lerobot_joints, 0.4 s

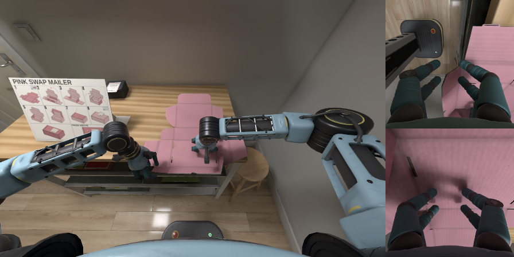R joints 83 29 -102 110 61 -76 -3, 453 -53 24, 30 0 -95, 1 100 0, 44, tips 19 -31 131, 19 30 131, -19 30 131, -19 -30 131. L joints 48 65 -64 132 77 -82 -118, 337 171 39, -4 -21 -98, 100 -1 -4, 34, tips 19 25 131, 19 -25 131, -19 -25 131, -19 25 131. Torso joints 712. Base. Head 0 50. Camera 127 1 548, 64 0 -77, 0 -100 0
{"right_j1.pos": 83.5, "right_j2.pos": 28.6, "right_j3.pos": -102.5, "right_j4.pos": 109.5, "right_j5.pos": 61.0, "right_j6.pos": -75.9, "right_j7.pos": -2.6, "right_grip.pos": 39, "right_thumb_x.pos": 18.7, "right_thumb_y.pos": -30.5, "right_thumb_z.pos": 131.2, "right_index_x.pos": 18.6, "right_index_y.pos": 29.6, "right_index_z.pos": 131.2, "right_middle_x.pos": -18.6, "right_middle_y.pos": 29.6, "right_middle_z.pos": 131.4, "right_ring_x.pos": -18.6, "right_ring_y.pos": -30.1, "right_ring_z.pos": 131.2, "left_j1.pos": 48.2, "left_j2.pos": 65.1, "left_j3.pos": -64.2, "left_j4.pos": 131.9, "left_j5.pos": 76.7, "left_j6.pos": -81.7, "left_j7.pos": -118.1, "left_grip.pos": 30, "left_thumb_x.pos": 18.6, "left_thumb_y.pos": 25.2, "left_thumb_z.pos": 131.1, "left_index_x.pos": 18.6, "left_index_y.pos": -24.8, "left_index_z.pos": 131.2, "left_middle_x.pos": -18.6, "left_middle_y.pos": -25.4, "left_middle_z.pos": 131.2, "left_ring_x.pos": -18.6, "left_ring_y.pos": 24.8, "left_ring_z.pos": 131.3, "t1.pos": 712.3, "forward.pos": 0.0, "left.pos": 0.0, "turn_left.pos": 0.0, "pan.pos": -0.1, "tilt.pos": 49.9}

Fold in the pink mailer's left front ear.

{"right_j1.pos": 82.6, "right_j2.pos": 28.4, "right_j3.pos": -103.2, "right_j4.pos": 109.0, "right_j5.pos": 59.7, "right_j6.pos": -75.0, "right_j7.pos": -1.7, "right_grip.pos": 39, "right_thumb_x.pos": 19.7, "right_thumb_y.pos": -27.5, "right_thumb_z.pos": 131.3, "right_index_x.pos": 18.6, "right_index_y.pos": 32.6, "right_index_z.pos": 132.2, "right_middle_x.pos": -18.6, "right_middle_y.pos": 29.9, "right_middle_z.pos": 131.4, "right_ring_x.pos": -18.6, "right_ring_y.pos": -30.4, "right_ring_z.pos": 131.2, "left_j1.pos": 51.4, "left_j2.pos": 60.7, "left_j3.pos": -62.8, "left_j4.pos": 126.6, "left_j5.pos": 74.9, "left_j6.pos": -82.8, "left_j7.pos": -120.3, "left_grip.pos": 31, "left_thumb_x.pos": 18.6, "left_thumb_y.pos": 25.3, "left_thumb_z.pos": 131.7, "left_index_x.pos": 18.6, "left_index_y.pos": -25.1, "left_index_z.pos": 131.3, "left_middle_x.pos": -18.6, "left_middle_y.pos": -25.7, "left_middle_z.pos": 131.3, "left_ring_x.pos": -18.6, "left_ring_y.pos": 25.2, "left_ring_z.pos": 131.3, "t1.pos": 711.5, "forward.pos": 0.0, "left.pos": 0.0, "turn_left.pos": 0.0, "pan.pos": -0.1, "tilt.pos": 49.9}
